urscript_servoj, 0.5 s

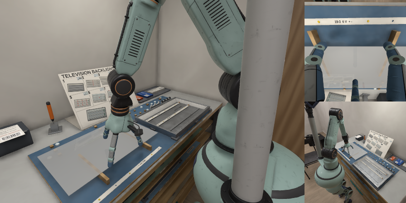R joints -32 22 133 -30 15 1, 312 192 62, 12 0 -99, 50 87 6, 142, tips 0 -82 147, 71 41 147, -71 41 146. Torso joints 287. Base. Camera -83 498 440, 58 -73 -37, -78 -62 1
servoj([-0.5671, 0.3876, 2.3174, -0.5310, 0.2605, 0.0230])
rq_move(0)
set_thumb([0.000, -0.082, 0.147])
set_index([0.071, 0.041, 0.147])
set_middle([-0.071, 0.041, 0.146])
set_torso([0.287])
set_base([0.000, 0.000, 0.0000])

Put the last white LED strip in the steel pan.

servoj([-0.5797, 0.3470, 2.3282, -0.4590, 0.2939, -0.0790])
rq_move(55)
set_thumb([0.000, -0.065, 0.147])
set_index([0.053, 0.031, 0.147])
set_middle([-0.052, 0.030, 0.146])
set_base([0.000, 0.000, 0.0001])
